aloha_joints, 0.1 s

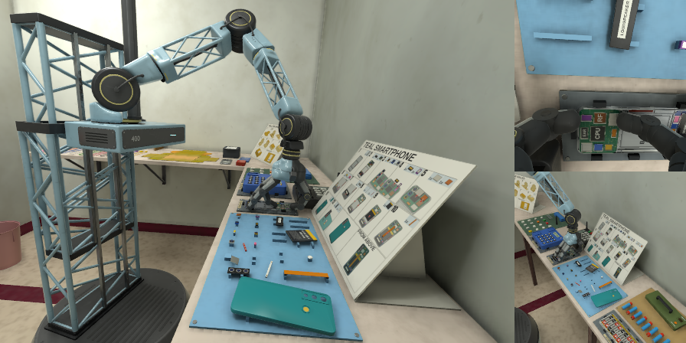R joints -44 55 -44 113 58 42 129, 635 99 10, -6 -1 -100, -97 -23 6, 41, tips 0 -35 157, 30 113 166, 0 29 161, -30 112 166. Torso joints 532. Camera 740 -684 314, -25 94 -22, 96 27 6
[-0.765, 0.963, -0.764, 1.966, 1.020, 0.733, 2.252, 0.27, 0.000, -0.035, 0.157, 0.030, 0.113, 0.166, 0.000, 0.029, 0.161, -0.030, 0.112, 0.166, 0.532]

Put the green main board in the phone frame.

[-0.765, 0.966, -0.765, 1.964, 1.019, 0.735, 2.254, 0.30, 0.000, -0.038, 0.157, 0.030, 0.113, 0.166, 0.000, 0.032, 0.161, -0.030, 0.112, 0.166, 0.532]
